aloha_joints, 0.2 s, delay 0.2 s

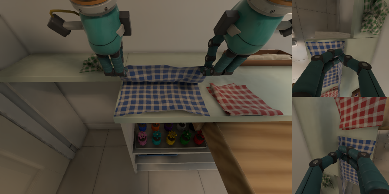R joints 69 59 -69 126 50 -82 -97, 449 -163 904, 46 0 -89, -89 0 -46, 0, tips 0 -4 143, 12 4 145, -12 5 145. L joints 119 37 -121 117 -116 51 115, 447 67 902, 43 0 -90, 90 0 43, 0, tips 0 4 142, 12 -3 145, -12 -4 145. Torso joints 484. Base. Head 0 44. Camera 190 0 1044, 72 0 -69, 0 -100 0
[2.072, 0.654, -2.105, 2.048, -2.016, 0.885, 2.010, 0.00, 0.000, 0.004, 0.142, 0.012, -0.003, 0.145, -0.012, -0.004, 0.145, 1.213, 1.036, -1.200, 2.194, 0.875, -1.439, -1.687, 0.00, 0.000, -0.004, 0.143, 0.012, 0.004, 0.145, -0.012, 0.005, 0.145, 0.484, 0.000, 0.000, 0.000, 0.001, 0.767]

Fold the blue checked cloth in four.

[2.001, 0.587, -2.125, 2.162, -2.282, 1.028, 2.291, 0.00, 0.000, -0.009, 0.135, 0.012, 0.008, 0.139, -0.012, 0.008, 0.139, 1.117, 1.026, -1.271, 2.314, 0.633, -1.470, -1.559, 0.00, 0.000, 0.010, 0.135, 0.012, -0.008, 0.139, -0.012, -0.008, 0.139, 0.484, 0.000, 0.000, 0.000, 0.001, 0.767]
